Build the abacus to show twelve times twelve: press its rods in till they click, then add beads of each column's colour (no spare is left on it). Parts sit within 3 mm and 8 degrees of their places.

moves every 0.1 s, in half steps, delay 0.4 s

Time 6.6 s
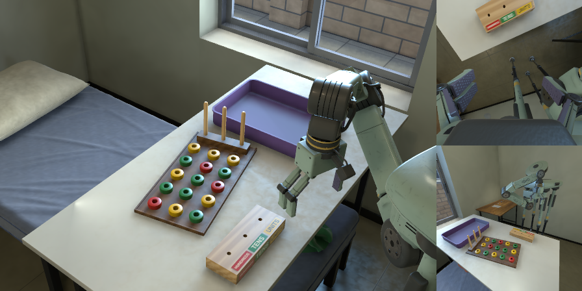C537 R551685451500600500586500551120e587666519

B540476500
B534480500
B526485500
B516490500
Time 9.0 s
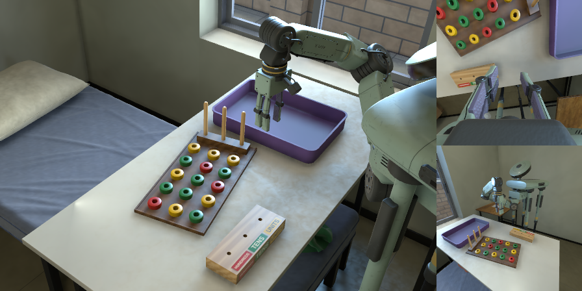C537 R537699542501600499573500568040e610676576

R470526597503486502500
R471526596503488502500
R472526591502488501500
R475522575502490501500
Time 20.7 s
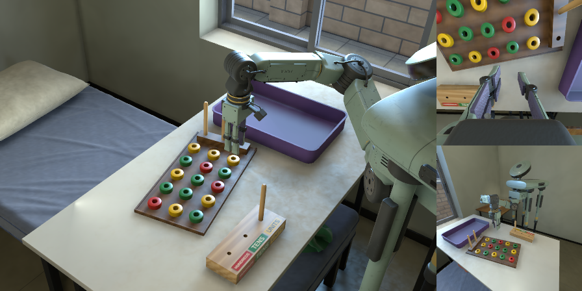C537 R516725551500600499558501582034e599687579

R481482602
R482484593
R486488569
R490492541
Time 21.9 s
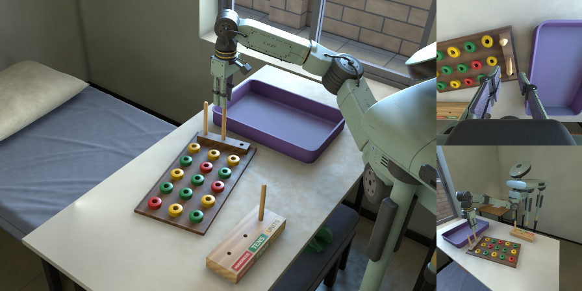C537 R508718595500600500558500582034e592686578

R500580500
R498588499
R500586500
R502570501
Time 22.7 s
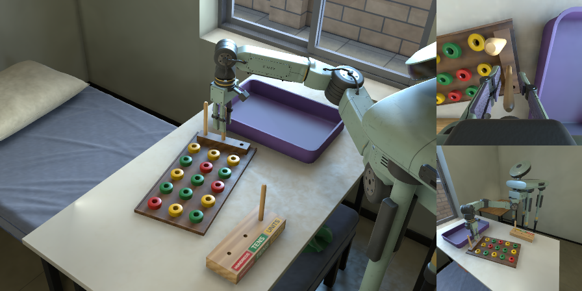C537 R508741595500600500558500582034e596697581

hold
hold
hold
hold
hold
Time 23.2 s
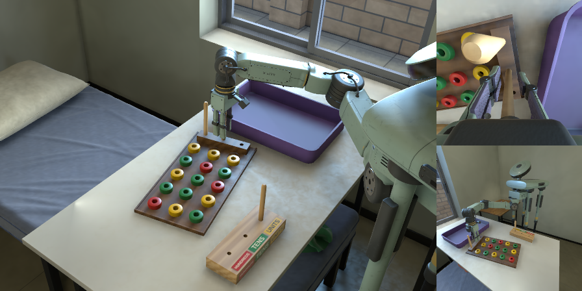C537 R508747595500600500558500582034e597700582

R501500503
hold
R500500500
hold
R500500500500500500466
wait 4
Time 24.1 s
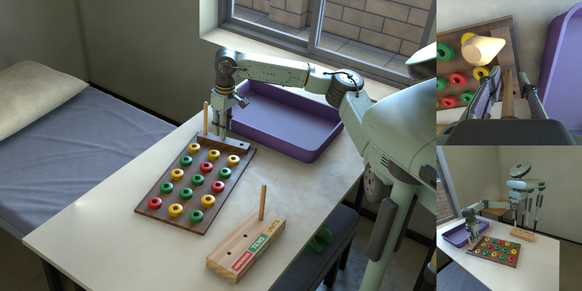C537 R508747595500600500558500582034e597700582

hold
hold
hold
hold
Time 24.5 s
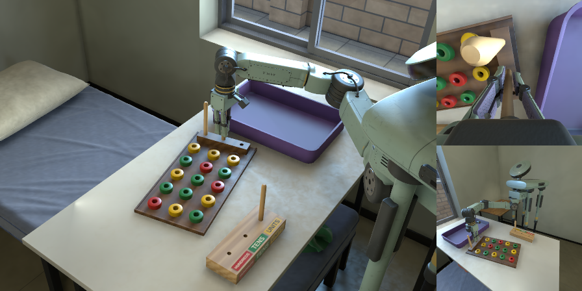C537 R508747595500600500558500582012e597700582

hold
R500486500
R500462500
R501442496
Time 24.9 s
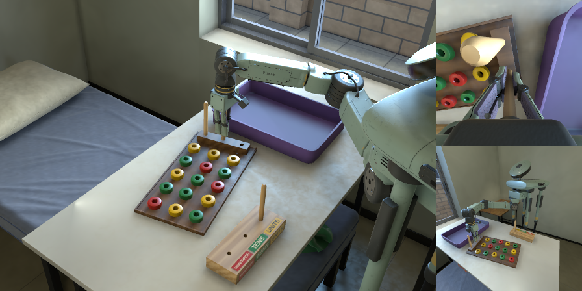C537 R508747595500600500558500582011e597700582

R500432488
R500440467
R500460431e505458492
R500484405e511456490
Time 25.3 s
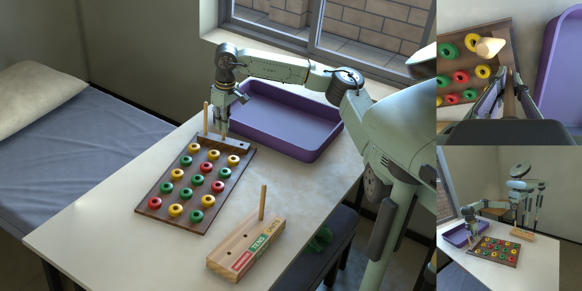C537 R508744595500600500558500582011e596699582

R502496391e507468493
R502502387
R503502390
R501502388
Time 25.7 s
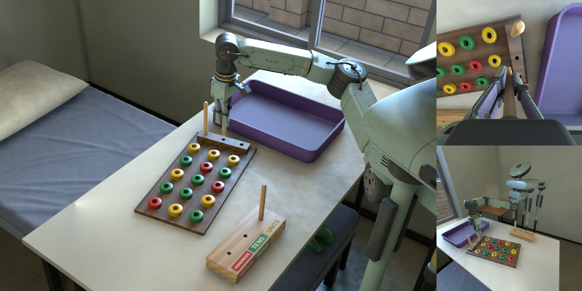C537 R508731585500600501558500582011e596691580

R501500388
R501500386
R502500387
R501502388e457498489
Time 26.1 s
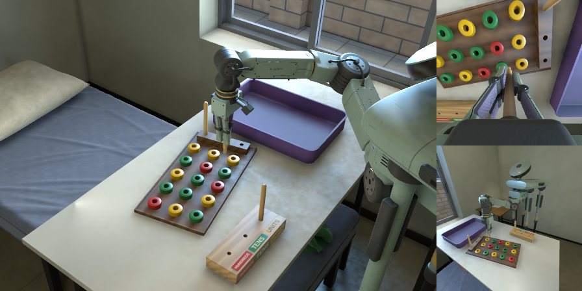C537 R509731561500600501558499582011e597686579

R501502388e449500486
R501502386
R502500387
R501500388
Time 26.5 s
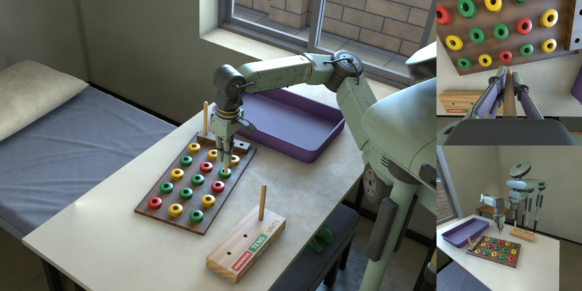C537 R509732537500600501558499582011e591683577

R499500387
R500502390e431494460
R502502391e429498456
R502500387e420510450
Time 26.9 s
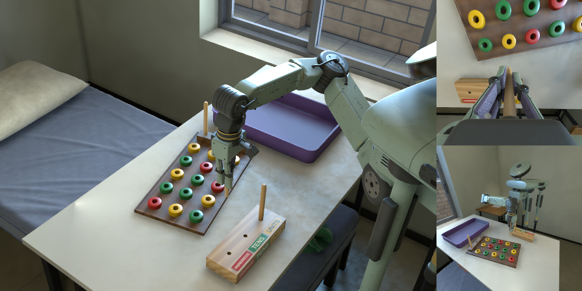C537 R510732513500600501558500582011e579681572

R501500388e420518448
R501512407e435516453
R501526443
R501528472
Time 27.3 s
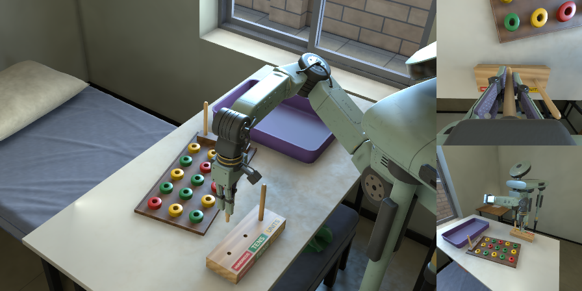C537 R510732492500600500558500582011e565678563

hold
R500504500
hold
R500500500
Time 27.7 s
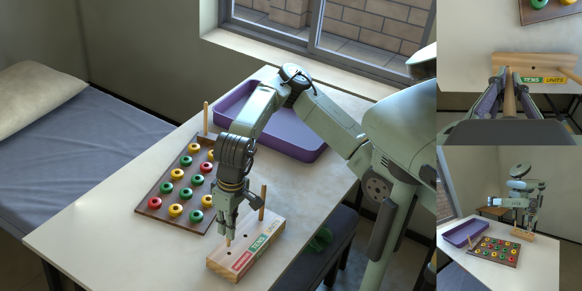C537 R510736472500600500558500582011e551681553

hold
hold
hold
R500502500
R503506499
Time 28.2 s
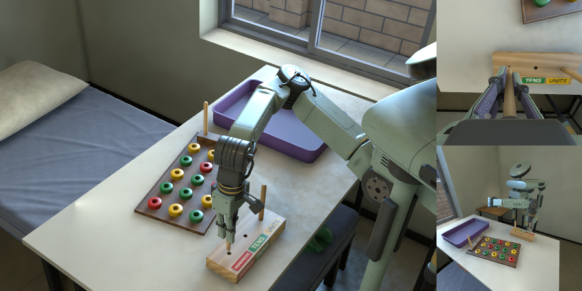C537 R510737472500600500558500582011e550682553

R504510498
R504510498
R502510497
R502510497
R501510498
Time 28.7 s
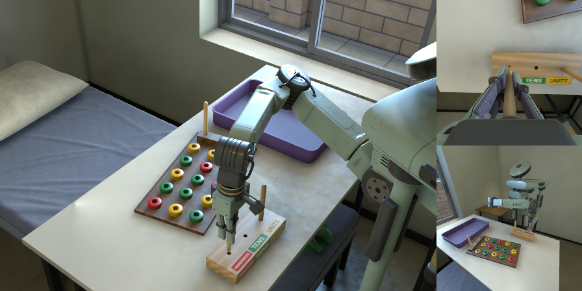C537 R511737472500600500558500582011e550682553

R500510500
R500512500
R500516500
R499520502
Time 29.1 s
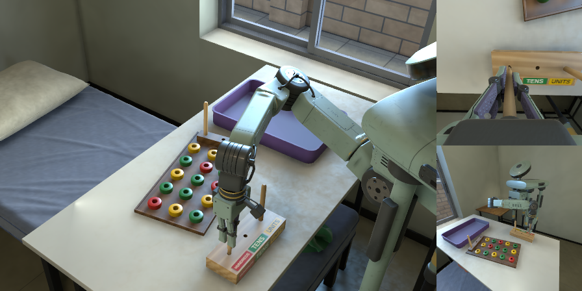C537 R511740471500600500558500582011e550683553

R500502500
hold
hold
hold
hold
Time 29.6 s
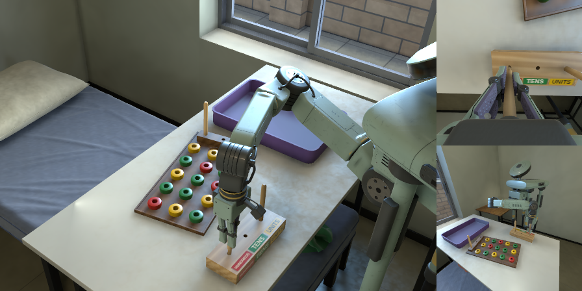C537 R511740471500600500558500582011e549683553

hold
hold
R499504502
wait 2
R500506500
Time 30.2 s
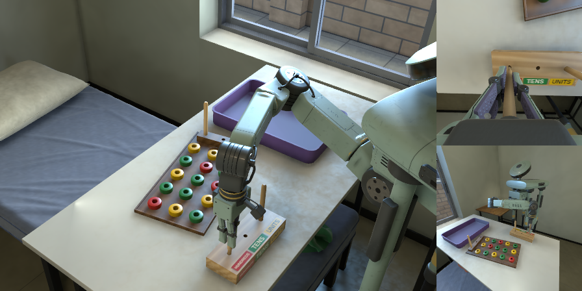C537 R511740471500600500558500582011e550683553

hold
R499506502
hold
hold
hold
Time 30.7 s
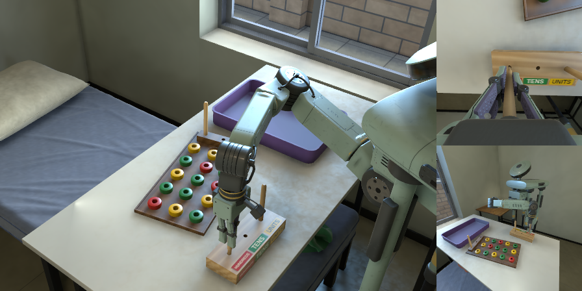C537 R511740471500600500558500582011e550683553

R501506503
R502506504
R502506501
R501506498
hold
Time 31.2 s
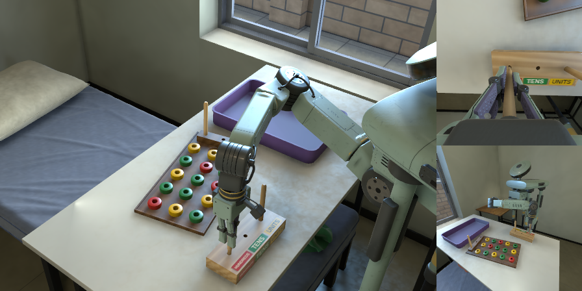C537 R511740471500600499558500582011e550683553

hold
R498506499
R496506499
hold
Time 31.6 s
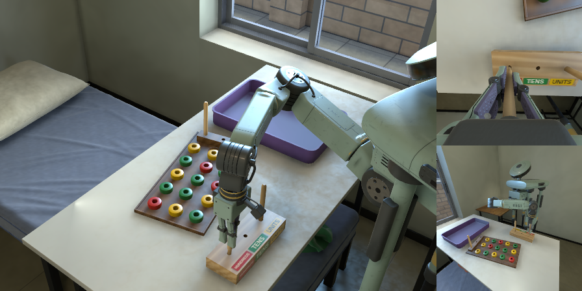C537 R511740471499600499558501582011e550683553

R498506503
R498504503
R498506503
R498506506
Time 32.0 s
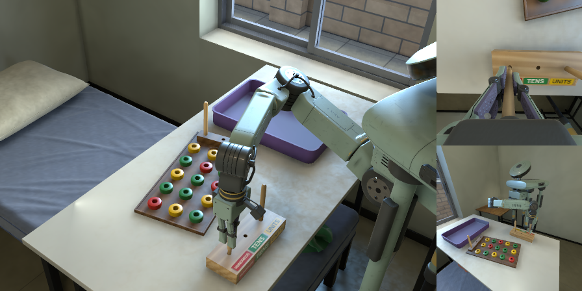C537 R511740471500600500558500582011e549683553

R501506506
R501506506
R503506507
R504506505
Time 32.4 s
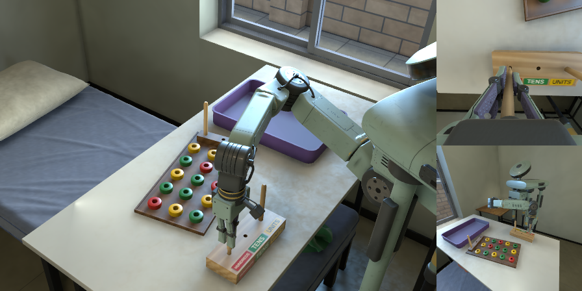C537 R511740471500600499558500582011e549683553

R505506503
R500504500
hold
R500506500
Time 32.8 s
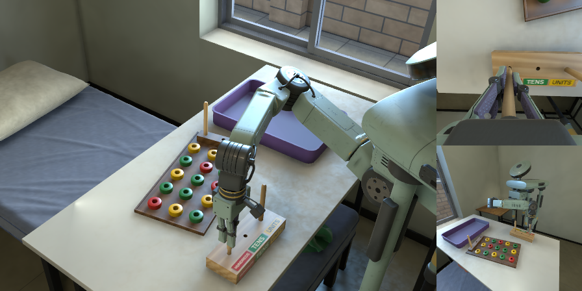C537 R511740472499600499558501582011e550683554

hold
R500504500
R500506500
R500508500501502498500
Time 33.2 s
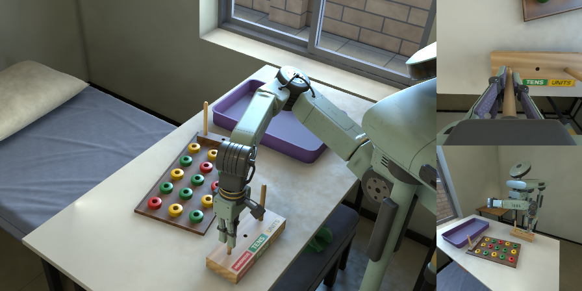C537 R511740472500600500558500582011e550683554

R500510500
R502512501
R502512501
R500512500
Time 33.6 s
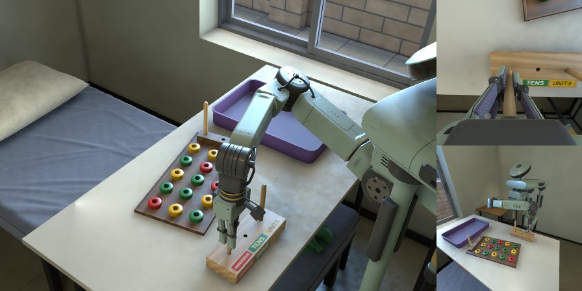C537 R511742472500600500558500582011e550684554

R500512500
R500512500498500499500
R500510500
R500514500
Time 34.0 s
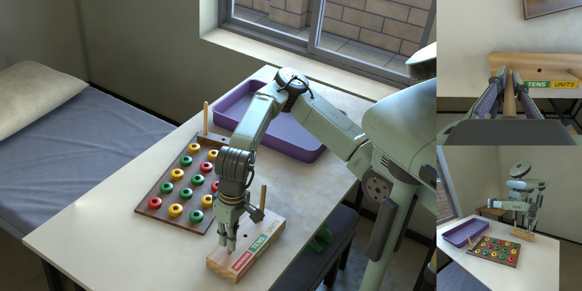C537 R511744472500600500558500581011e549685554

R500516500
R500516500
R500518500
hold
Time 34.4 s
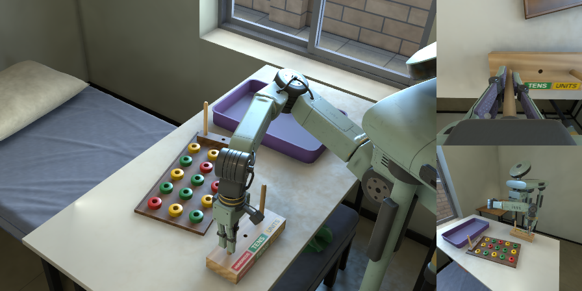C537 R511745472500600499559501581011e549685554

R500520500
R502520501499500497500
hold
R498502499500500500500
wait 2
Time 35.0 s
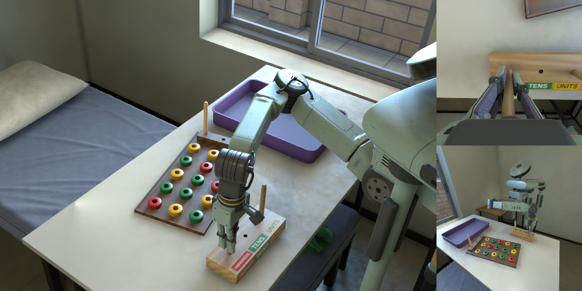C537 R511745471500600499559501581011e549686554

hold
hold
R499498502
R500496500
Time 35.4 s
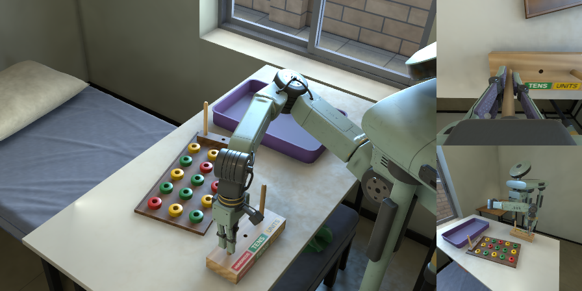C537 R511745471501600499559500581011e549686554

hold
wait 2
R498498499500500500523
hold
R500498500
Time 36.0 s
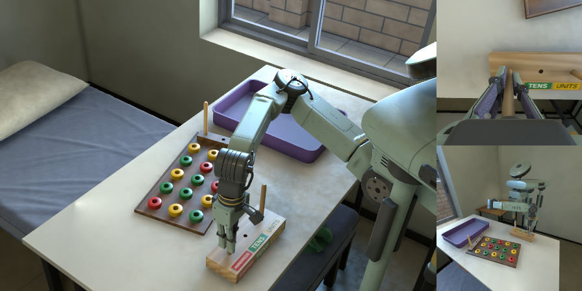C537 R511745472500600499559501581011e549686554

hold
hold
hold
R491492506
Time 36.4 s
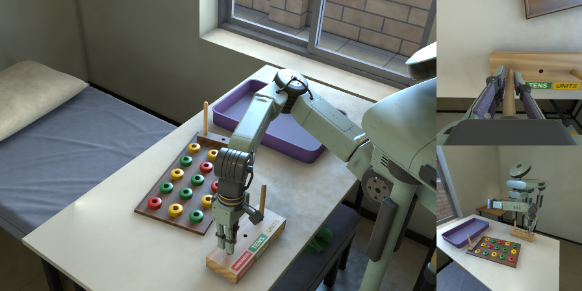C537 R511745471500600499559501581021e549685554

R476478518
R458462535
R444448549
R447450566
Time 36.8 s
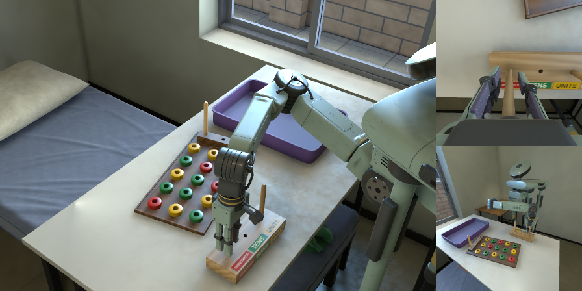C537 R511745472500600499559501581034e549685554

R468464586
R484476602
R491484609
R495488607
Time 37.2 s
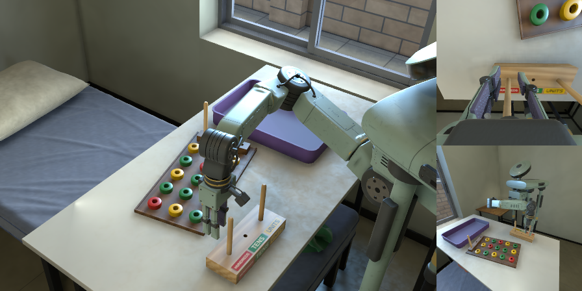C537 R501736480501600499559501581034e551684555

R494488608502500501500
R496486609
R496486609
R495486607
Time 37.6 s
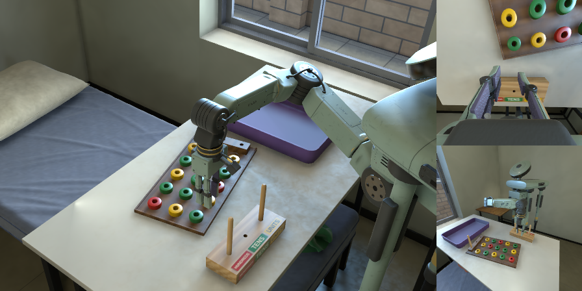C537 R498731501500600498559501581034e560684563

R495486607
R497486608
R496488609
R495488607e527484506
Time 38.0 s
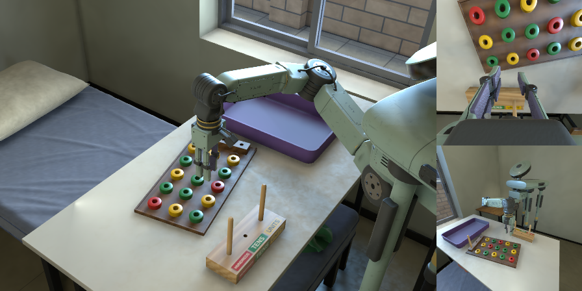C537 R497728525500600498558501581034e571686570

R495488607e526470500
R494484608e517478499
R494486608
R495488607
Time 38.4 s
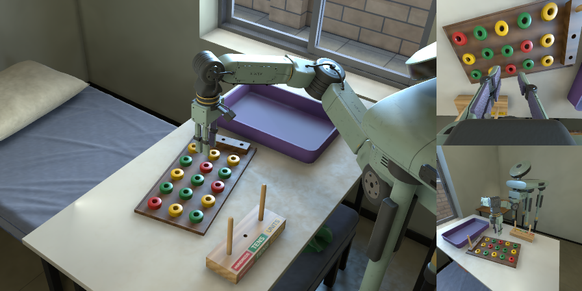C537 R496725548500600498558501581034e578688574

R496486609503498502500
R495486607
R495486607503500499500
R494488594
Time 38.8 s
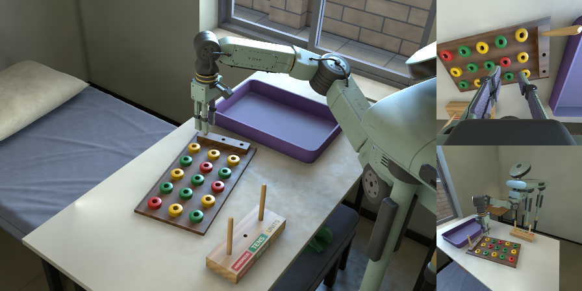C537 R495722568500600498558501581034e582684574

R496490572
R498494544
R498498518
R496500502
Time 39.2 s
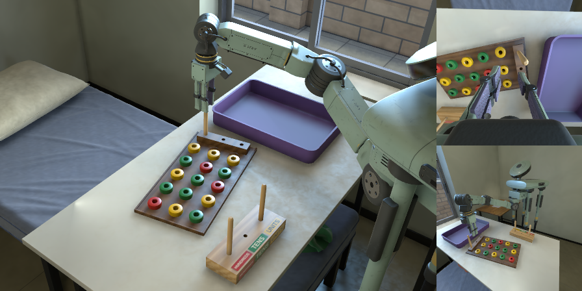C537 R494719594500600499558501581034e579684573

hold
hold
hold
hold
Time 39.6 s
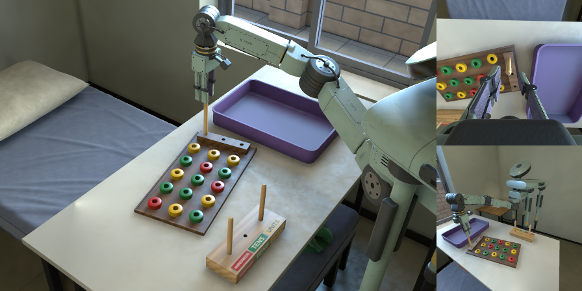C537 R494718602500600499558501581034e574684571

R500522500
R501546498
R500570500
R500580500502500501500
R500588500
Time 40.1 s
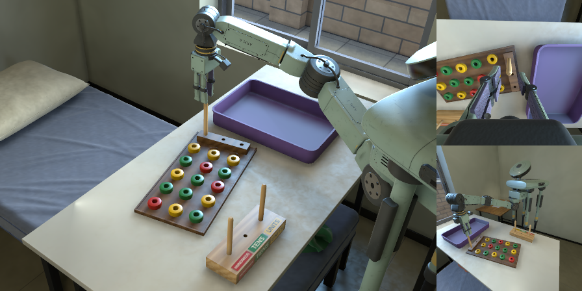C537 R493718602500600500558500581034e574684571

R502582501
R500570500
R500550500
R500524500
